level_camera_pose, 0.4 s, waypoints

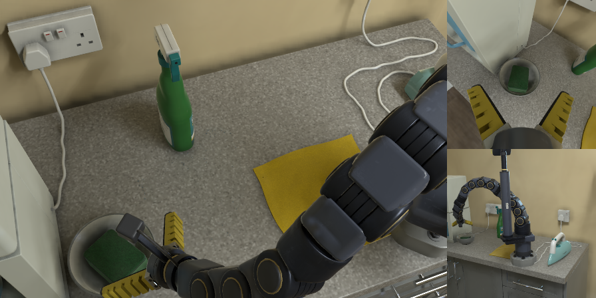R -114 628 246, -63 62 47, 59 -1 81, 88. Camera 801, 0 83 55, 100 0 0
R472657311437562547559499581088

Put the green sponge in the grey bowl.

done
